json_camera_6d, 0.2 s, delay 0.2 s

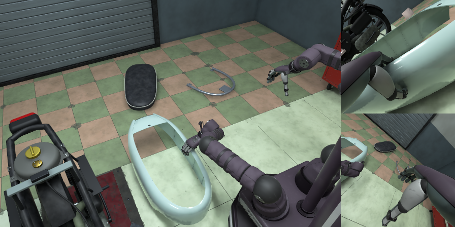R 569 -140 1414, 4 74 67, -42 -60 69, 114, tips 15 -24 137, 21 109 141, 4 109 141, -13 110 136, -28 111 118. L 131 252 1830, -12 71 69, 90 -21 38, 48, tips 15 -10 140, 21 -71 140, 4 -75 140, -12 -75 136, -27 -78 121. Camera 1610, -4 -74 -67
{"right": {"position": [0.569, -0.140, 1.414], "rotation": [-0.908, 0.307, -0.285, -0.417, -0.596, 0.686], "gripper": 0.114, "thumb": [0.015, -0.024, 0.137], "index": [0.021, 0.109, 0.141], "middle": [0.004, 0.109, 0.141], "ring": [-0.013, 0.110, 0.136], "little": [-0.028, 0.111, 0.118]}, "left": {"position": [0.131, 0.252, 1.830], "rotation": [-0.412, -0.673, 0.614, 0.903, -0.211, 0.375], "gripper": 0.048, "thumb": [0.015, -0.010, 0.140], "index": [0.021, -0.071, 0.140], "middle": [0.004, -0.075, 0.140], "ring": [-0.012, -0.075, 0.136], "little": [-0.027, -0.078, 0.121]}}

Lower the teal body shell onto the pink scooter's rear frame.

{"right": {"position": [0.569, -0.140, 1.414], "rotation": [-0.908, 0.307, -0.285, -0.417, -0.597, 0.686], "gripper": 0.114, "thumb": [0.015, -0.024, 0.137], "index": [0.021, 0.109, 0.141], "middle": [0.004, 0.109, 0.141], "ring": [-0.013, 0.110, 0.136], "little": [-0.028, 0.111, 0.118]}, "left": {"position": [0.128, 0.252, 1.829], "rotation": [-0.415, -0.672, 0.613, 0.901, -0.210, 0.379], "gripper": 0.048, "thumb": [0.015, -0.007, 0.139], "index": [0.021, -0.066, 0.140], "middle": [0.004, -0.069, 0.140], "ring": [-0.012, -0.069, 0.136], "little": [-0.027, -0.071, 0.121]}}
